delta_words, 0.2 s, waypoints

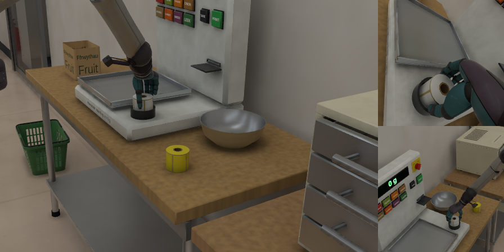R -148 497 1449, 1 99 12, 5 -13 99, 61, tips 16 10 125, 21 86 125, 4 87 125, -13 81 122, -27 82 110. Camera 1474, 1 38 93, 100 -2 0

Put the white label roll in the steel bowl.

R right 1 up 34 tipaway 0 close 15t501529495i499483498m500490499r500497500l500500500
